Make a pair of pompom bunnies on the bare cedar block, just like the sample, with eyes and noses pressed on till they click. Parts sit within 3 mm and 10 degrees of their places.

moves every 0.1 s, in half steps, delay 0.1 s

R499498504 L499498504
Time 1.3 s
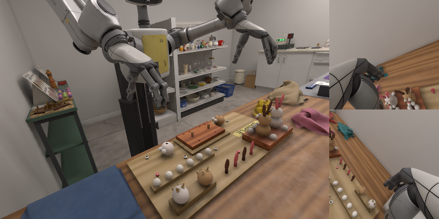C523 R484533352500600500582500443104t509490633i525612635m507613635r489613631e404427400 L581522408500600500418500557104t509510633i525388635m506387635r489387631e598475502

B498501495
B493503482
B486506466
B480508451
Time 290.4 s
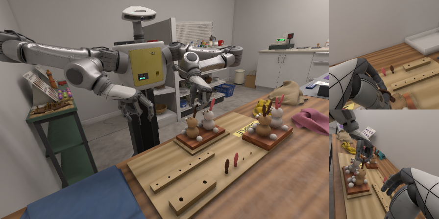C523 R471558378522597515596482480067t512509634i526592635m507592635r489544571e356489404 L527568404475594475439505579000t518460622i519439624m507452570r489454562e595526492

Lm500501506r500501505
Lr500501506
Lm500500506r500501505
Lr500501504
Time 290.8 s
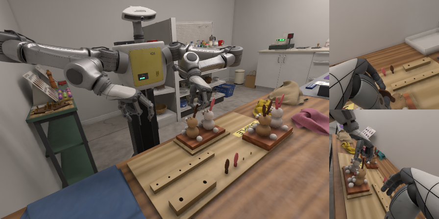C523 R471558378522597515596482480067t512509634i526592635m507592635r489544571e356489404 L527568404475594475439505579007t517466622i518433624m507453577r489455569e595526492

hold
L502492504m499500502
L506482506t500501500
L511470509m500500501
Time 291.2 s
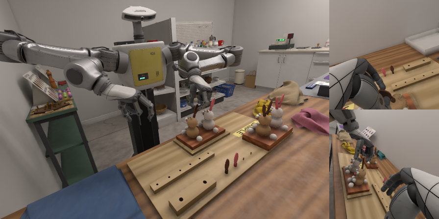C523 R471558378522597515596482480067t512509634i526592635m507592635r489544571e356489404 L527567404475594475439505579007t517466622i518432624m507453580r489456571e595525492

L515462510
L519456496504500498500e504452501
L522454481509500494500e496448488
L530462455513500492500e488450475
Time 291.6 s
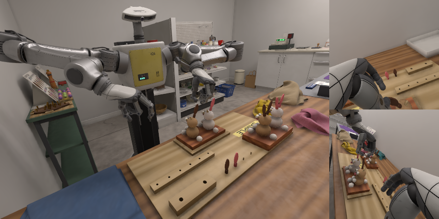C523 R471558379521597515596482480067t512509634i526592635m507592635r489544571e356490404 L531558403477595478439504579008t517467622i518432624m507453580r489456571e596516492

L536472435514502490500
L542482420514502490500
L543490414514500490500
L545494412514500490500
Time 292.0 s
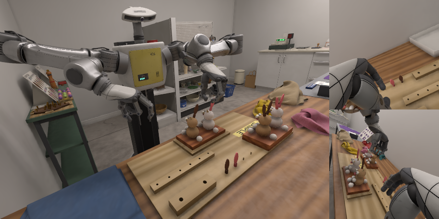C523 R471558378521597515596482480067t512509634i526592635m507592635r489544571e356490404 L539554389482598487440499580008t517467622i518432624m507453580r489456571e592510486

L543498414512500489500e449478439
L543508418512500489500
L540520423512500489500
L532544437508500491500
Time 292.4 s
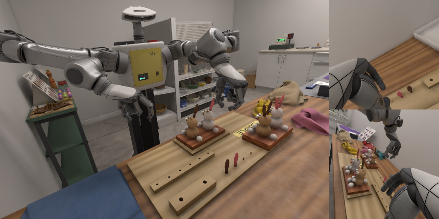C523 R471558378521597515596482480067t512509634i526592635m507592635r489544571e356489404 L548555371489599499440494580008t517467622i518432624m507453580r489456571e582505474

L524566453506500492500
L517586471504500493500
L511594483503500495500e471554476
L507594490501500496500e477554484
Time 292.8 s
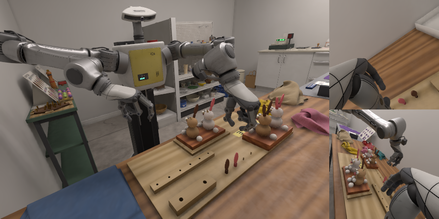C523 R471558378521597515596482480067t512509634i526592635m507592635r489544571e356489404 L553570362493600506440491580008t517467622i518432624m507453580r489456571e573512465

L503588495501500496500e477550484
L503570499
L500544500
L501522503
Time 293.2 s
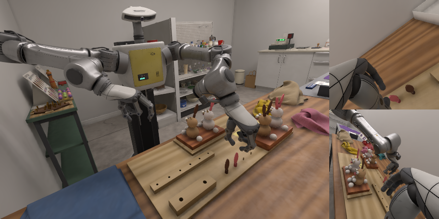C523 R471558378522597515596482480067t512509634i526592635m507592635r489544571e356489404 L554587360495600507440491579008t517467622i518432624m507453580r489456571e569521463

hold
hold
L501498503
L501500503
L501504503500502500500
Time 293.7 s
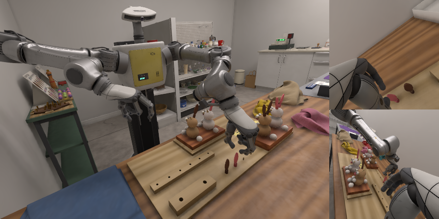C523 R471558378522597515596482480067t512509634i526592635m507592635r489544571e356489404 L554589360495600507440492580008t517467622i518432624m507453580r489456571e569524463

L501510503
L501520503501502498500
L501528503501504498500
L501528503
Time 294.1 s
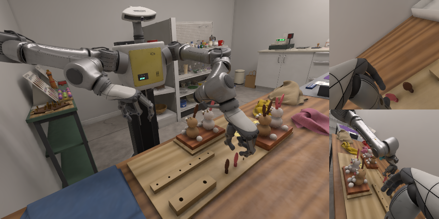C523 R471558378522597515596482480067t512509634i526592635m507592635r489544571e356489404 L554591360496600507441492580008t517467622i518432624m507453580r489456571e568525462

L501522503t500498500i500503500
L502514504t501495500i500506500
L502508504t501495500
Lt501495500i501506500
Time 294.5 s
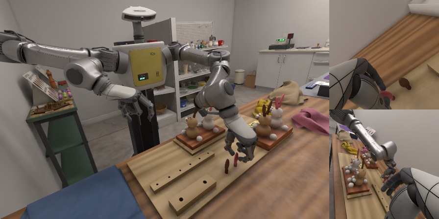C523 R471558378522597515596482480067t512509634i526592635m507592635r489544571e356489404 L554597360497600508442492581002t517463623i518436624m507453580r489456571e567529462

L498500503t501495500i501506500
Lt501495500i501506499
Lt501495500
Lt500497499i500503498m500500499
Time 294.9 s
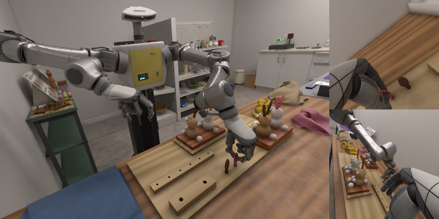C523 R471558378522597515596482480067t512509634i526592635m507592635r489544571e356489404 L554597360496600508442492581000t518459623i519441625m507453580r489456571e567529462

L501496503t500495497i501506496m500500497r500500497
L501492503i501506497m500500496
L501486503t500494498i501506497r500500497
L499474504i501506498m500500497r500500497
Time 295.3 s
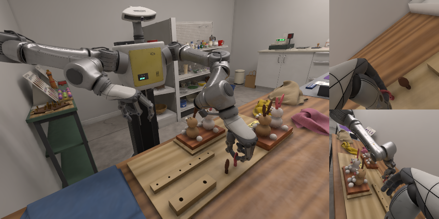C523 R471558378522597515596482480067t512509634i526592635m507592635r489544571e356489404 L554597360496600508442492581000t518458622i519442624m507453577r489456568e567529462

L501462506m500500497r500500497
L501444506501500498500e503464499
L498428506t500495498m500500497r500499497e502452497
L496410509502500497500e503444499
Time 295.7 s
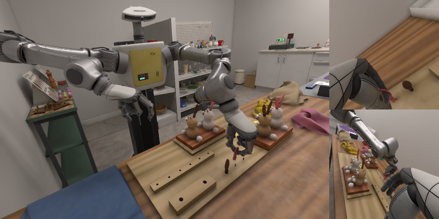C523 R471558378522597515596482480067t512509634i526592635m507592635r489544571e356489404 L554587360497600507442492581000t518458622i519442624m507453574r490456565e569521463

L494400516502500494500t500495498m500500497
L492402526503500492500t500495498m500499498r500499499
L490408537503500492500
L483426554504500491500
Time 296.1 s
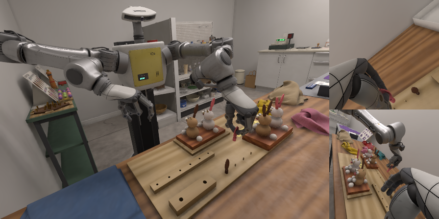C523 R471558378522597515596482480067t512509634i526592635m507592635r489544571e356489404 L553570363501600508442494581000t518458622i519442624m507453570r489455563e571512464

L477448571504500486500e520456521
L471472586505500482500e518464519
L466488598505498482500e517474518
L465498602507498483500e515480517
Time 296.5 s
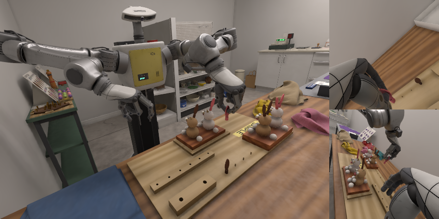C523 R471558379522597515596482480067t512509634i526592635m507592635r489544571e356490404 L548558379513599510441500581000t518458622i519442624m507452570r489454562e578501471

L466502600508500481500
L466508600508500481500
L467512596508498481500e492478497
L475520580508498481500e482466491
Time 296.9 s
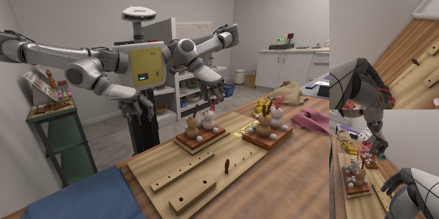C523 R471558379522597515596482480067t512509634i526592635m507592635r489544571e356489404 L541559400526596512441505581000t518458622i519442624m507452570r489454562e580497473

L482524560506498484500e477464487
L490522537504498491500e481472489
L498514518503500495500e486480493
Le491488496
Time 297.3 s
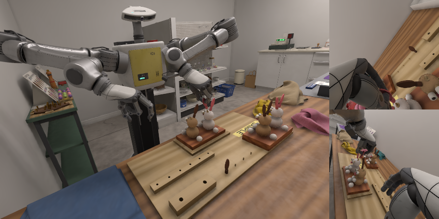C523 R471558378522597515596482480067t512509634i526592635m507592635r489544571e356489404 L538563411535593515441509580000t518458622i519442624m507452570r489454562e577491472

hold
hold
hold
L499500504
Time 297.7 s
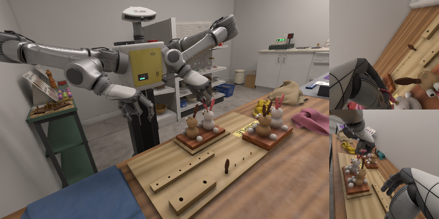C523 R471558378522597515596482480067t512509634i526592635m507592635r489544571e356490404 L538563411536592516441509580000t518458622i519442624m507452570r489454562e576490471

hold
L502500504
L502500504497498501500
L502502504
L502504504
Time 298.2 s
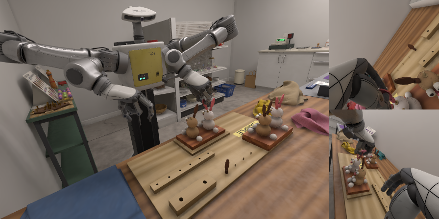C523 R471558378522597515596482480067t512509634i526592635m507592635r489544571e356490404 L538564411535592515441509580000t518458622i519442624m507452570r489454562e576490472

L502504504497500501500
L504506505
hold
L502502504
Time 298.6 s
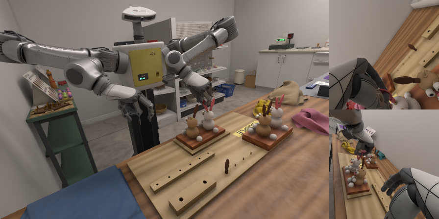C523 R471558378522597515596482480067t512509634i526592635m507592635r489544571e356490404 L539565412535593514440510580000t518458622i519442624m507452570r489454562e577491472

hold
L501500503
hold
Lt500495499i501506497
Lt500495499
L499500504t500495498
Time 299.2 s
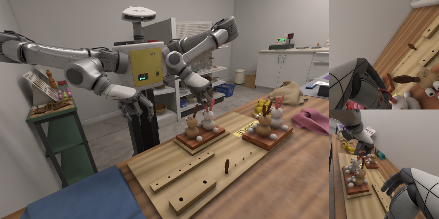C523 R471558378522597515596482480067t512509634i526592635m507592635r489544571e356490404 L539566412535593514440510580000t518458622i519442624m507452570r489454562e577492472

L501502506497500501500t500495498
L501504506496500502500t500495498
L502504504t499495498
L502504504t499495498
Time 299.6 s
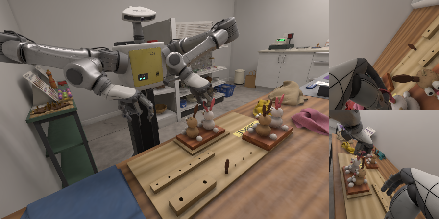C523 R471558378522597515596482480067t512509634i526592635m507592635r489544571e356490404 L539566412534593513440511580000t518458622i519442624m507452570r489454562e578492472

L502502504t500496499i501505498
Lt500499499i500502499
Lt500501500i500499500
hold
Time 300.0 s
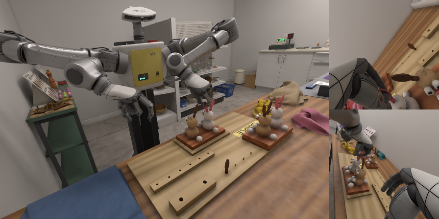C523 R471558378522597515596482480067t512509634i526592635m507592635r489544571e356490404 L539567412534593513440511580000t518459622i519442625m507452570r489454562e578493472

Li500499500
Lt500501500i500499500
Lt499503500i499497500
Lt499507500i499493499m500500502r500501503
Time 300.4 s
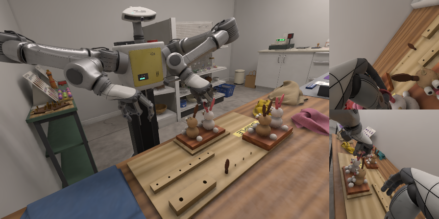C523 R471558378522597515596482480067t512509634i526592635m507592635r489544571e356490404 L539567412534593513440511580000t518460622i519440625m507452570r489454562e578493472

Li499493499m500502504r500501505
Lt500503500m500503505r500501506
Lm499500507r500501505
Lr500501504
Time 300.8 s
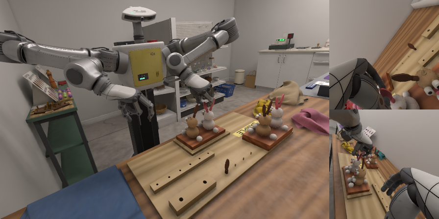C523 R471558378522597515596482480067t512509634i526592635m507592635r489544571e356490404 L539567412534593513440511580006t517466622i518433624m507455575r490456568e578493472

Lm500500502
L499492502m500499502
L496482499t500501500
L491468496
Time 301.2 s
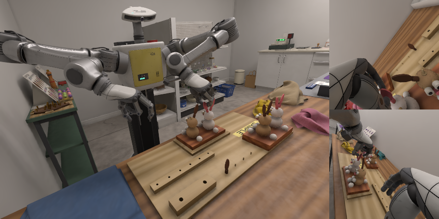C523 R471558378522597515596482480067t512509634i526592635m507592635r489544571e356490404 L539566412534593513440511580007t517466622i518432624m507453579r490456571e578493472

L487460491499500502500
L491454477497500505500
L497452462496500509500
L506456441497500515500
